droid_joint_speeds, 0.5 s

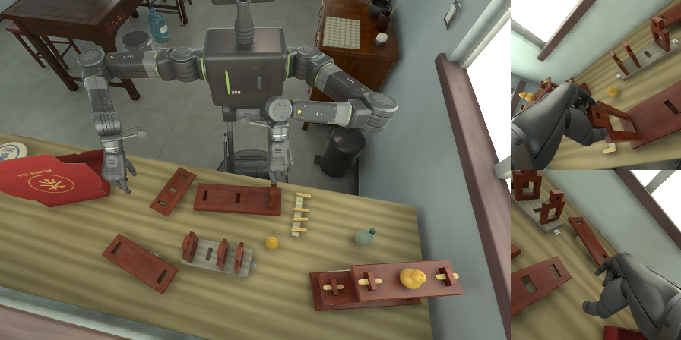R joints 96 94 -94 120 -110 57 -147, 406 -420 168, 0 0 -100, 100 0 0, 37, tips 15 11 124, 15 83 126, 6 44 75, -10 40 66, -21 39 60. L joints 97 35 -81 125 62 -98 80, 423 91 238, 1 9 -100, -100 6 -1, 25, tips 13 -18 124, 16 -71 125, 6 -45 63, -10 -43 56, -22 -42 51. Torso joints 287. Base. Camera 827 25 947, -51 0 -86, 2 100 -1

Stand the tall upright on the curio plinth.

[0.00, 0.00, 0.00, 0.00, 0.00, 0.00, 0.00, 0.61, 0.000, 0.000, 0.000, 0.000, 0.002, 0.000, 0.000, 0.000, 0.000, 0.000, 0.000, 0.000, 0.000, 0.000, 0.000, 0.01, 0.00, 0.01, 0.00, 0.01, -0.01, 0.00, 0.66, -0.003, 0.045, 0.005, -0.003, -0.046, 0.008, 0.000, 0.001, 0.004, 0.000, 0.002, 0.004, 0.000, 0.002, 0.003, 0.000, 0.000, 0.000, 0.000]
